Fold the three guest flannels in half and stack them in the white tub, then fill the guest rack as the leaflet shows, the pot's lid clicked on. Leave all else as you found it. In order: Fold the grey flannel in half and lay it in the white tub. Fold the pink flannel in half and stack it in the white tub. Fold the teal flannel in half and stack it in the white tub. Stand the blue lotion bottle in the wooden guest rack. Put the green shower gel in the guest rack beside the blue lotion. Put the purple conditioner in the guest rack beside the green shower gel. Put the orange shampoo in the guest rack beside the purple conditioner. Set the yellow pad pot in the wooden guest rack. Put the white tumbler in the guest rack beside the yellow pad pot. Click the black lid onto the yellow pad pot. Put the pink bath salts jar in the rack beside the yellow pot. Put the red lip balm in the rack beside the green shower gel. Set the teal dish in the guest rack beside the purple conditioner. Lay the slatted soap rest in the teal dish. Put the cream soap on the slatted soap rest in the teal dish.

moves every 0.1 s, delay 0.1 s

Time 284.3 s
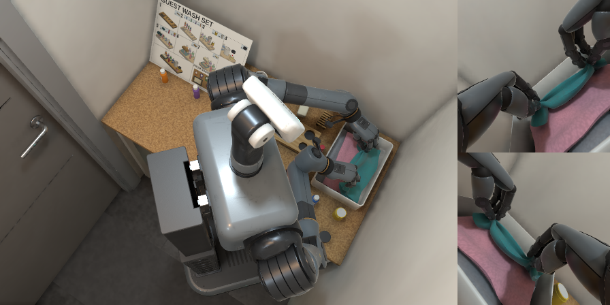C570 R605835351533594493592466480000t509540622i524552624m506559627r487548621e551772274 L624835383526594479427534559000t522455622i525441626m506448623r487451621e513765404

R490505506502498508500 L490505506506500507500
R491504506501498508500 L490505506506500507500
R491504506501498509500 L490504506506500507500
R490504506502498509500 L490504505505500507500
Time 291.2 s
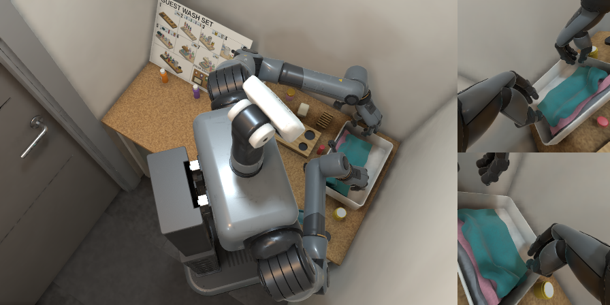C570 R606829345500600500600500494003t517536622i524555624m506556624r487557621e553772260 L614811391500600500422500563024t517474623i525433625m506432624r486433621e509756417

R506520495t501510497i500495498m500498499
R504517497t502519493i499490496m500494498
R503512498t499498501i500503501m500501500
R501508499
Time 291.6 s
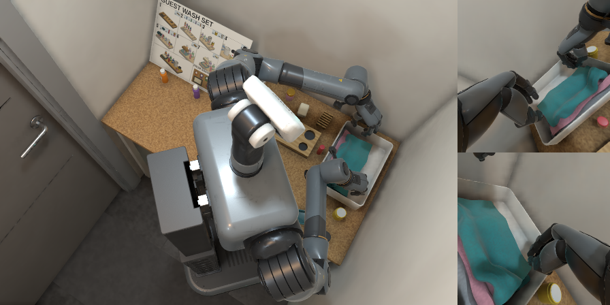C570 R608836344500600500600500494000t517543621i524553623m506553623r487557621e554772260 L614811391500600500422500563024t517474623i525433625m506432624r486433621e509756417

R500504499
Rt500497501
hold
hold
R499500501500500501500
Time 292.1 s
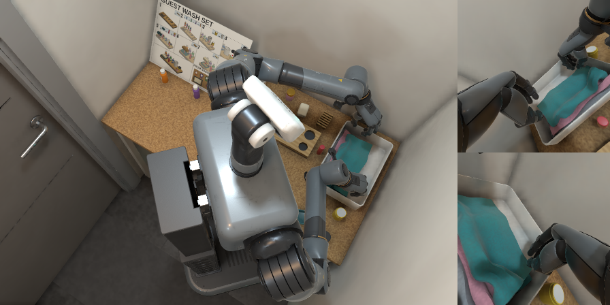C570 R608838343500600500600500494003t516537623i524557625m506557624r487557621e553772260 L614811391500600500422500563024t517474623i525433625m506432624r486433621e509756417

R497500502
R495500503500500501500
R493500504500500502500
R492499505500500502500
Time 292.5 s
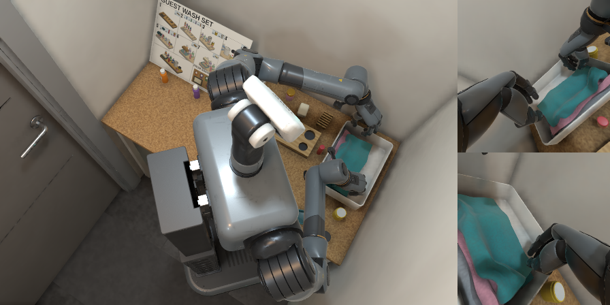C570 R606838345498600500600502494003t516537623i524557625m506557624r487557621e553772261 L614811391500600500422500563024t517474623i525433625m506432624r486433621e509756417

R491499505500500502500
R491500505500500502500
R491500505500500503500
R491500505
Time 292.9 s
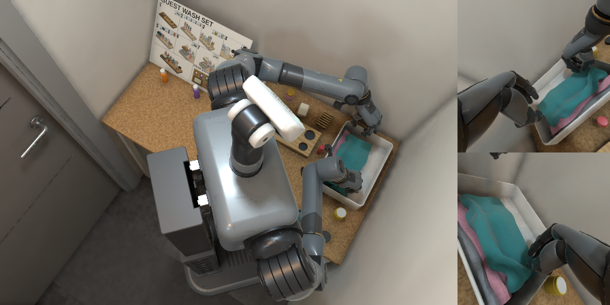C570 R602838347495600500600505494003t516537623i524557625m506557624r487557621e551773263 L614811391500600500422500563024t517474623i525433625m506432624r486433621e509756417

R491500506501500502500
R491500505
R491500505500500502500
R491500505
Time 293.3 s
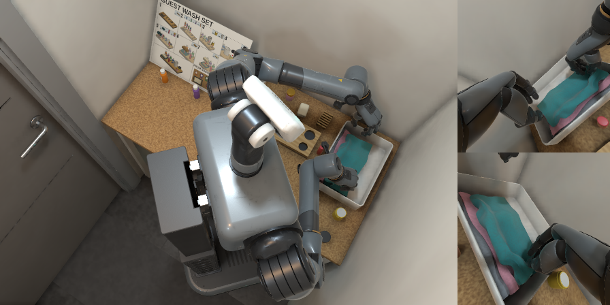C570 R598838349492600501600508494003t516537623i524557625m506557624r487557621e550773264 L614811391500600500422500563024t517474623i525433625m506432624r486433621e509756417

R491499506
R491499506e500500503
R491499505
R492499505
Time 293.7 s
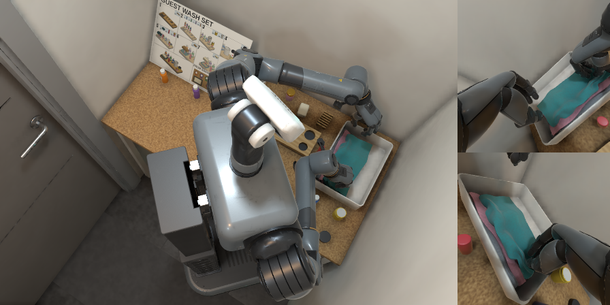C570 R594837352492600500599508494003t516537623i524557625m506557624r487557621e549773266 L614811391500600500422500563024t517474623i525433625m506432624r486433621e509756417

R491499505
R492499505
R493499505
R495500503
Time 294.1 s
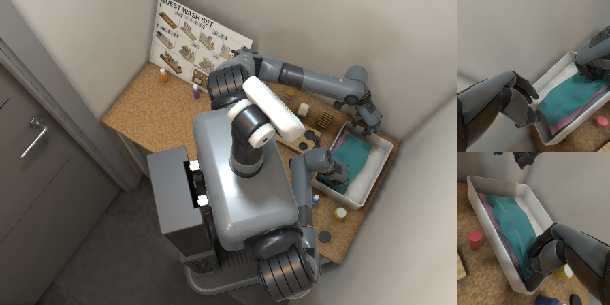C570 R591837354492600501599508494003t516537623i524557625m506557624r487557621e548774267 L614811391500600500422500563024t517474623i525433625m506432624r486433621e509756417

R496500501
Rt501499500
hold
R500500500
Rt500498501
